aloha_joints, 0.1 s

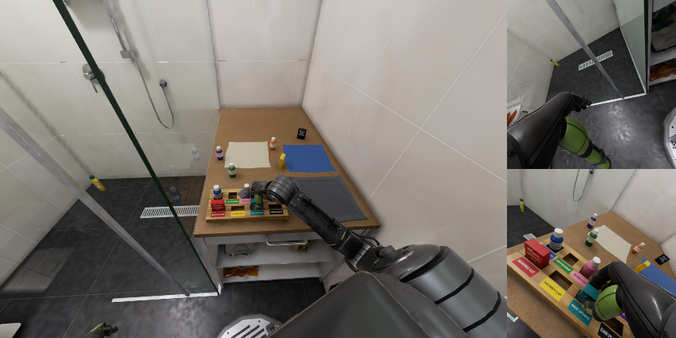R joints 10 33 -16 124 17 -85 46, 452 -227 882, 7 15 -99, 97 -24 3, 17, tips 15 30 124, 21 64 125, 5 61 125, -13 58 122, -28 59 110. L joints -30 42 -3 120 22 -58 26, 280 321 724, -17 0 -99, -99 0 17, 96, tips 15 12 123, 21 -106 124, 4 -106 125, -13 -107 122, -28 -104 102. Torso joints 446. Base. Head -27 42. Camera 95 -37 1422, 66 -34 -67, -45 -89 0
[-0.525, 0.731, -0.045, 2.098, 0.389, -1.006, 0.447, 1.00, 0.015, 0.012, 0.123, 0.021, -0.106, 0.124, 0.004, -0.106, 0.125, -0.013, -0.107, 0.122, -0.028, -0.104, 0.102, 0.183, 0.568, -0.284, 2.158, 0.303, -1.489, 0.805, 0.18, 0.015, 0.030, 0.124, 0.021, 0.064, 0.125, 0.005, 0.061, 0.125, -0.013, 0.058, 0.122, -0.028, 0.059, 0.110, 0.446, 0.000, 0.000, 0.000, -0.471, 0.732]

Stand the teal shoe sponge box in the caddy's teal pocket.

[-0.525, 0.731, -0.046, 2.098, 0.389, -1.006, 0.447, 1.00, 0.015, 0.012, 0.123, 0.021, -0.106, 0.124, 0.004, -0.106, 0.125, -0.013, -0.107, 0.122, -0.028, -0.104, 0.102, 0.183, 0.568, -0.284, 2.157, 0.303, -1.488, 0.805, 0.25, 0.015, 0.026, 0.124, 0.021, 0.069, 0.125, 0.005, 0.066, 0.125, -0.013, 0.062, 0.122, -0.028, 0.064, 0.110, 0.446, 0.000, 0.000, 0.000, -0.474, 0.730]
